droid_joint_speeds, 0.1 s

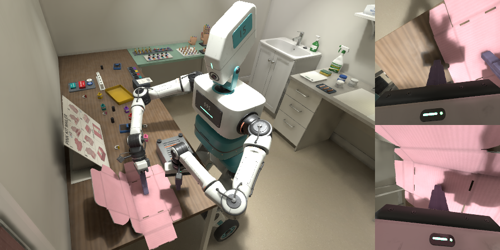R joints 74 24 -92 88 -93 52 -113, 489 39 16, 7 51 -86, -10 -85 -51, 0. L joints 67 34 -83 120 -109 94 -28, 343 100 28, 0 0 -100, 92 -39 0, 0. Torso joints 308. Base. Camera 675 640 953, -43 -64 -64, -85 52 5

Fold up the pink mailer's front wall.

[0.00, 0.00, 0.00, 0.00, 0.00, 0.00, 0.00, 1.00, 0.00, 0.00, 0.00, 0.00, 0.00, 0.00, 0.00, 1.00, 0.000, 0.000, 0.000, 0.00]
